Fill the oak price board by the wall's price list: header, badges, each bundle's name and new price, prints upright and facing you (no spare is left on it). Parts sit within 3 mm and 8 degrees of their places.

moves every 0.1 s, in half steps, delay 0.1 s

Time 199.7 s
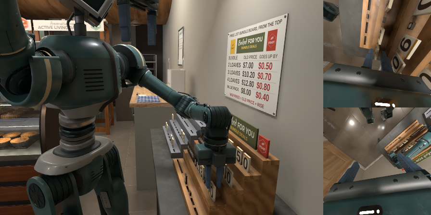C513 R489490381501600500541500591110e440450325 L541593391501600499600500509021e529548465

L504460581e521478581
L505470600e521468602
L504474608e508472608
L501476610
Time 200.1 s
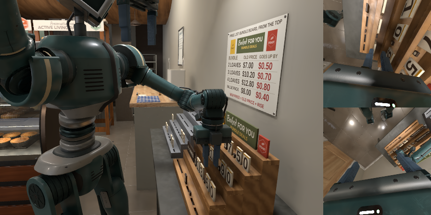C513 R489490381501600500541500591110e440450325 L542584406501600499600499509021e533543480

L503476610
L504478613
L502480612
L503480610
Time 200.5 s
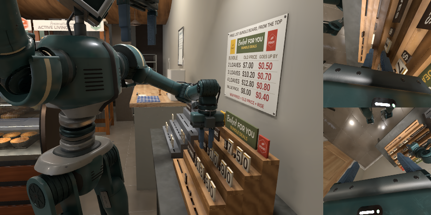C513 R489490381501600500541500591110e440450325 L543579430501600499600499509021e530538503

L503480610
L505482611
L504482613
L502484612
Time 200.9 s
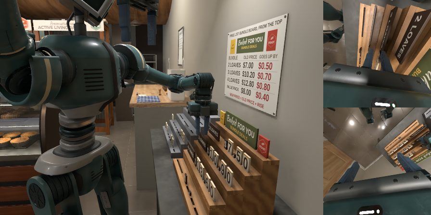C513 R489490381501600500541500591110e440450325 L543574454500600499600500509021e521529526

L503484610
L505484611
L505484611
L502486612
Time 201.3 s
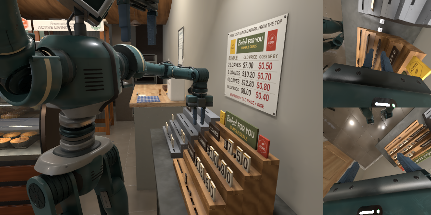C513 R489490381501600500541500591110e440450325 L544571478500600499600500509021e505511543

L502488612
L504488613
L505488611
L505490611
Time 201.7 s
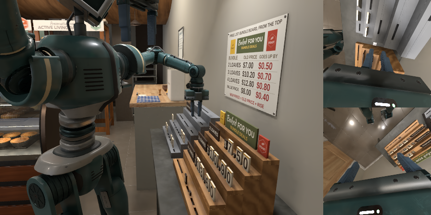C513 R489490381501600500541500591110e440450325 L545568503500600499600500509021e489491549

L504492613e454466502
L504492613e461480502
L503494610
L505494611
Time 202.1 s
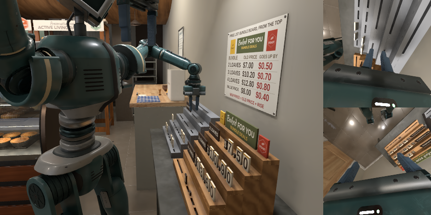C513 R489490381501600500541500591110e440450325 L546566527500600499600500509021e479483550

L505496611
L504496613503500499500
L504498613
L504498613
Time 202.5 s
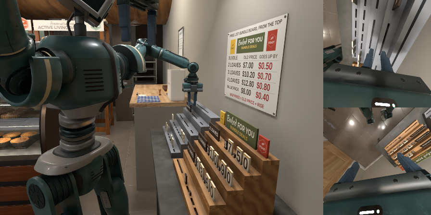C513 R489490381501600500541500591110e440450325 L546565551501600500600499509021e476482550

L503500610
L504500608
L504504602
L503508587
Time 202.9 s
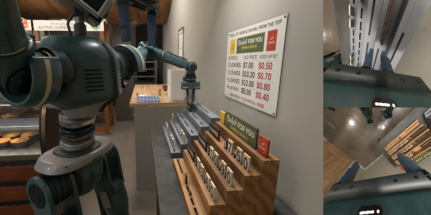C513 R489490381501600500541500591110e440450325 L547564575501600500600499509021e479487551

L503510570
L504510546
L503510527
L500506511
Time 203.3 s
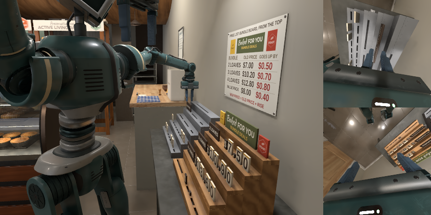C513 R489490381501600500541500591110e440450325 L547566591500600500600500509021e486494551

hold
hold
hold
hold
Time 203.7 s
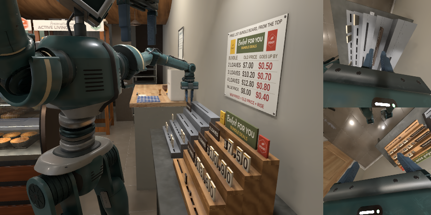C513 R489490381501600500541500591110e440450325 L547567592500600501600500509021e487495551

L500510500
L499522502
L500532500
L500534500499498502500
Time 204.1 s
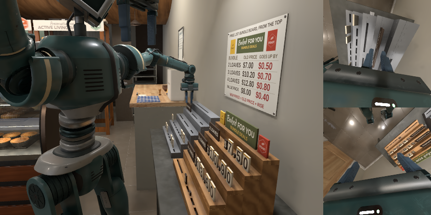C513 R489490381501600500541500591110e440450325 L547570593500600501600500509021e487495551

L500526500
L500516500500500500478
L500510500
hold
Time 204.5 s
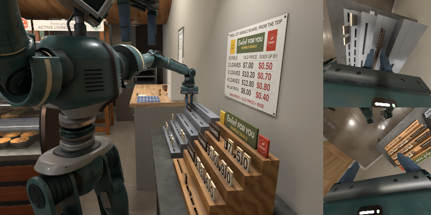C513 R489490381501600500541500591110e440450325 L547575592500600501600500510014e489497550

L500502500
hold
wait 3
L500490500
L501478498
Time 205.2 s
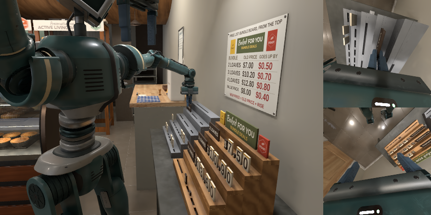C513 R489490381501600500541500591110e440450325 L547575592500600501600500510004e489498550

L500458494
L497446486
L491454467
L487472444
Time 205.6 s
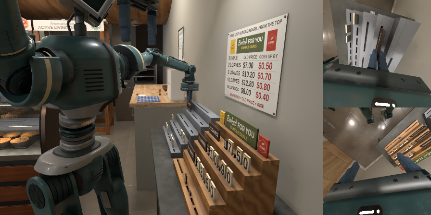C513 R489490381501600500541500591110e440450325 L547567591500600501600500510004e486494551

L483488421
L479498404
L477506397
L478508395
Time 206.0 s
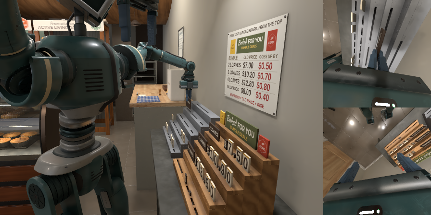C513 R489490381501600500541500591110e440450325 L544564575500600501600500510004e476485551

L478510395
L478512395
L477516397
L477518397
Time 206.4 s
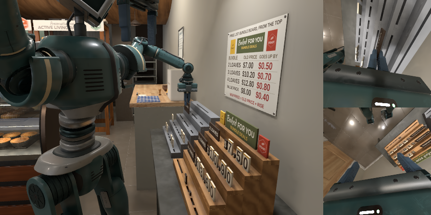C513 R489490381501600500541500591110e440450325 L539566553500600501600500510004e471480550

L479518398
L479520398
L477522397
L479524398
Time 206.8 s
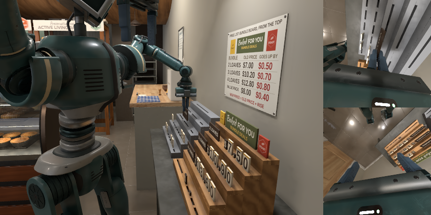C513 R489490381501600500541500591110e440450325 L534570530500600500600500510004e472478549

L478526400
L478528400
L478530400
L479532402
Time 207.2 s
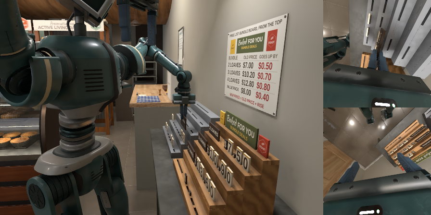C513 R489490381501600500541500591110e440450325 L530576508500600500600500509004e480482549

L480534400500500500500
L480534400
L479536402
L481538405
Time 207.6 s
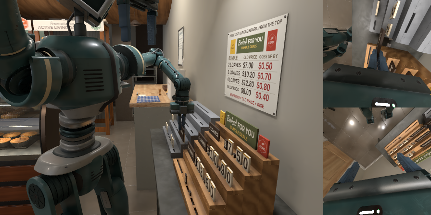C513 R489490381501600500541500591110e440450325 L525583487500600500600500509004e495498548

L484540408497500490500
L486544418494500483500
L493548440494500481500
L496548464496502483500
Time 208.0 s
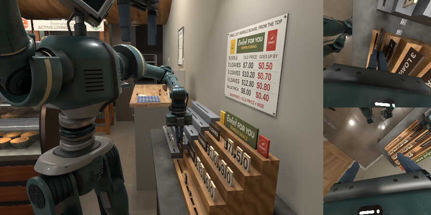C513 R490490381501600500541500591110e440450325 L522592467506600498599494509004e507521540

L500536483495502490500
L500524494
hold
hold
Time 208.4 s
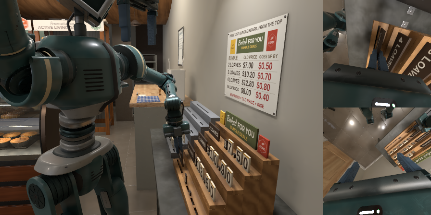C513 R489490381501600500541500591110e440450325 L521600462514599495599486509004e508529537

L499500502
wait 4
L500502500
L500506500
L498510499
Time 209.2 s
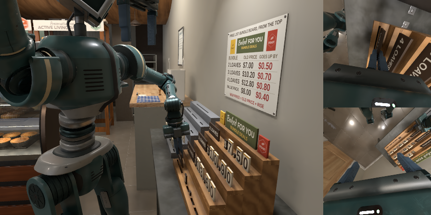C513 R489490381501600500541500591110e440450325 L521601462514599495599486509004e508529537

L499512497
L501510498
L500510500
L498510499
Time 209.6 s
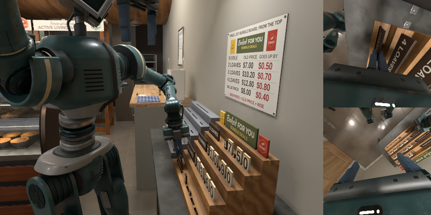C513 R489490381501600500541500591110e440450325 L521603462514599495599486509004e508530537

L498510499
L496508500
L493506502
L490504503
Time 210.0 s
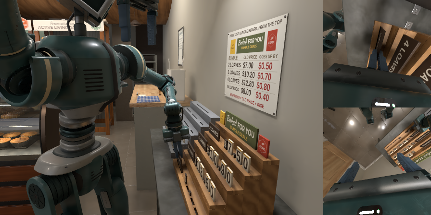C513 R489490381501600500541500591110e440450325 L521605462514599495599486509004e508531537

L496504505500500504500
L500506506502498511500
L501508503501498513500
L501512503503498514500
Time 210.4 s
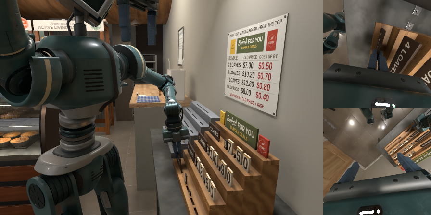C513 R489490381501600500541500591110e440450325 L520606462512599496599489508004e508531537

L502512501504500512500
L502510501504500512500
L502508501505500508500
L503510499504500506500
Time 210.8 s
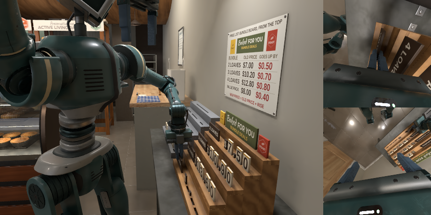C513 R490490381501600500541500591110e440450325 L521608462504600498600497509004e509533535

L503510499502500505500
hold
Le505494498
L500502500
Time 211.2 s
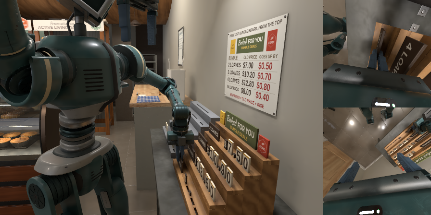C513 R489490381501600500541500591110e440450325 L522609462500600499600500509004e510534534

hold
L500502500500500500517
hold
hold
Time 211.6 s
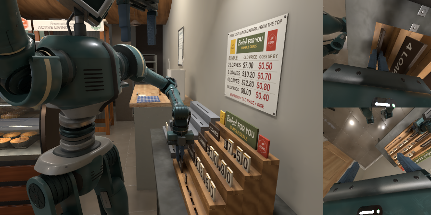C513 R489490381501600500541500591110e440450325 L522609462500600499600500509010e510534533

hold
L500498500
L499490502
L500480506
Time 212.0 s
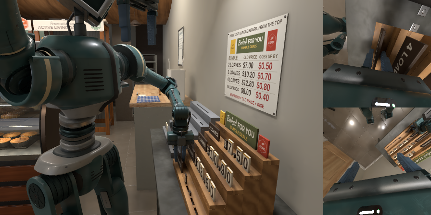C513 R489490381501600500541500591110e440450325 L522609462500600499600500509021e510534533

L499466519
L497456535
L494460560
L492470583
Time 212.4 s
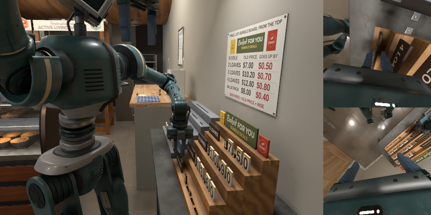C513 R489490381501600500541500591110e440450325 L521603466500600500600500509021e509527537

L491480597
L491486602
L491492603
L491498602
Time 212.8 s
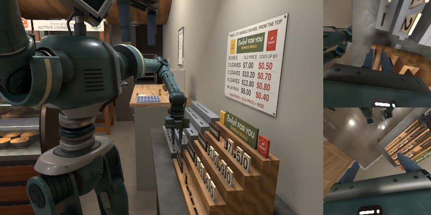C513 R489490381501600500541500591110e440450325 L520598486500600499600500509021e499504547

L491502597
L491506591
L494512577
L495516558
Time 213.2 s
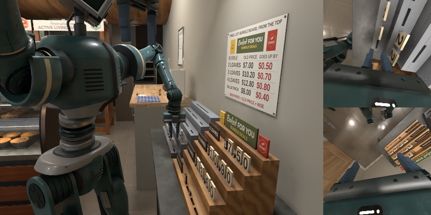C513 R489490381501600500541500591110e440450325 L518598507500600499600500509021e490486548

L497514537
L498510523
L498506510
hold
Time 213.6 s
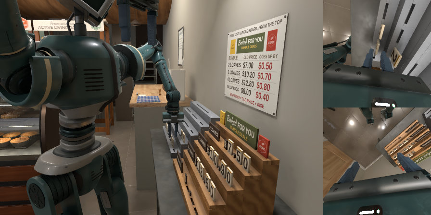C513 R489490381501600500541500591110e440450325 L517601516500600499600500509021e489483547

hold
hold
hold
L502512501
L502522501
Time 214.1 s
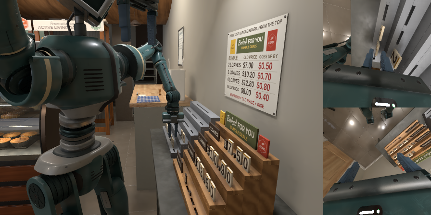C513 R489490381501600500541500591110e440450325 L517601516500600500600500509021e489483547

L500530500
L500532500
L500526500
L500516500501498498478
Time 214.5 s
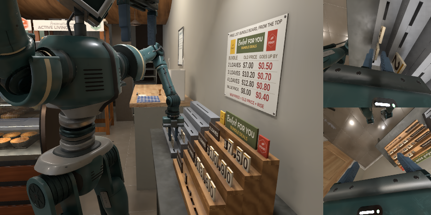C513 R489490381501600500541500591110e440450325 L517608516500600499600500509021e492488548

L500510500
L500506500500500500500
hold
hold
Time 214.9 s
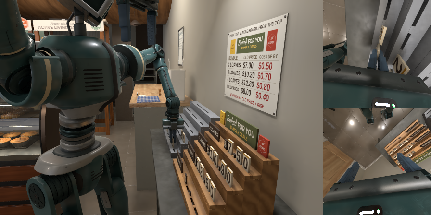C513 R489490381501600500541500591110e440450325 L517609516501600500600499509005e493490548

hold
L500490500
L500476500
L502456494e478470500
L502442484
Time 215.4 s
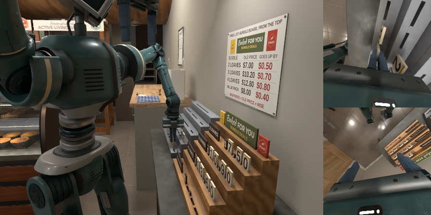C513 R489490381501600500541500591110e440450325 L517607516501600500600500509004e492488548

L502442460
L503450435
L507458415
L507466402
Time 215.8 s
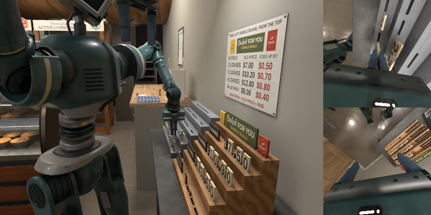C513 R489490381501600500541500591110e440449325 L517595508501600500600499509004e488483548

L507474398
L509478397499500497500
L510480395498500495500
L511484393496502494500
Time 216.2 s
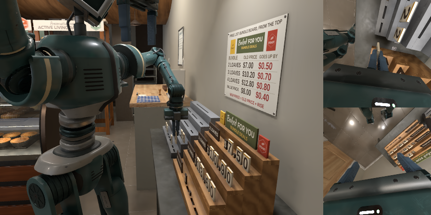C513 R489490381501600500541500591110e440449325 L519589487501600500600499509004e495497548

L510488390495502492500
L512490391493500491500
L512494391493500491500
L512500391494500489500
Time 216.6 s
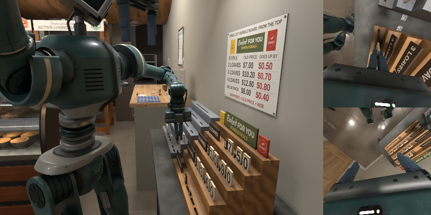C513 R489490381501600500541500591110e440449325 L521586463507600496599494509004e508522539

L510504390494502489500e552588402
L509506392495502492500
L508510394496500494500
L507516398497500497500
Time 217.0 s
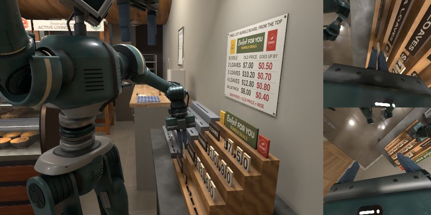C513 R489490381501600500541500591110e440449325 L524586440513599492599487508004e519542518

L506526412
L506536434
L504548461498500499500
L500552483
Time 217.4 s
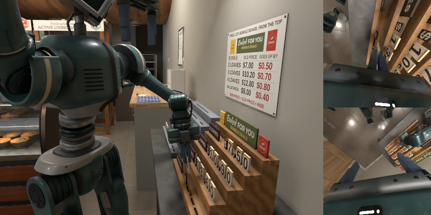C513 R489490381501600500541500591110e440449325 L525592421515598491599486509004e523552499

L498542495
L500526500
L500512500
hold
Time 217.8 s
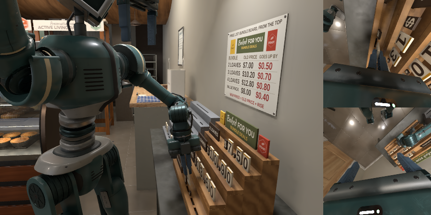C513 R489490381501600500541500591110e440449325 L525601418515598490599486509004e521555498

L500500500
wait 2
L500502500
L500508500
L499512502
L499512502
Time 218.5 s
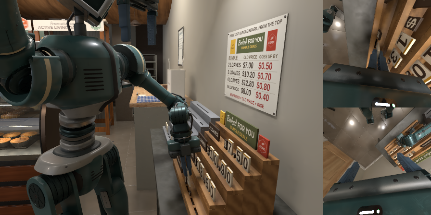C513 R489490381501600500541500591110e440450325 L525602418515598490599486509004e521555498

L500510500
L500510500
L498510499
L498510499
